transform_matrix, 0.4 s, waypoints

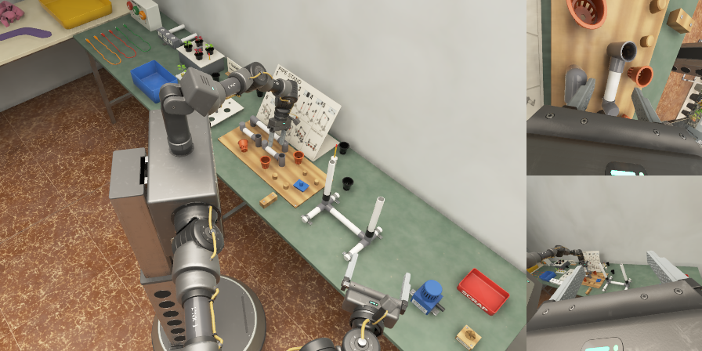R 478 -429 1411, 51 85 -11, 85 -52 -7, 110. L 421 550 847, -23 -39 -89, -78 -47 41, 66. Base. Camera 149 -856 2294, 10 64 -76, 99 -15 0
right matrix: 0.112 0.853 0.510 0.478 0.056 -0.518 0.853 -0.429 0.992 -0.067 -0.106 1.411; gripper: 0.110
left matrix: 0.576 -0.784 -0.233 0.421 -0.794 -0.468 -0.388 0.550 0.195 0.409 -0.892 0.847; gripper: 0.066
base: 0.000 0.000 0.000

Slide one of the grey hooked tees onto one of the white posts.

right matrix: 0.112 0.853 0.511 0.478 0.056 -0.518 0.853 -0.429 0.992 -0.067 -0.106 1.411
left matrix: 0.580 -0.781 -0.231 0.416 -0.791 -0.472 -0.389 0.542 0.195 0.408 -0.892 0.827; gripper: 0.042
